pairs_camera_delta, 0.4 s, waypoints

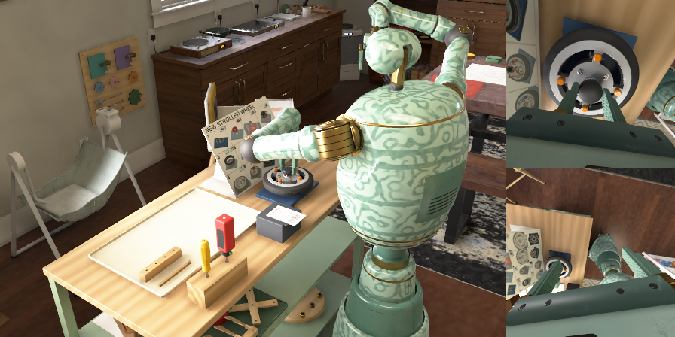R 472 -389 1960, 3 88 47, 97 9 -22, 110. L 136 1 1996, 2 88 47, 80 27 -53, 42. Base. Camera 1050, -3 -88 -47

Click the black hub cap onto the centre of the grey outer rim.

R: position x=+0 y=+0 z=+0 | L: position x=+0 y=+9 z=+5 grip=-10
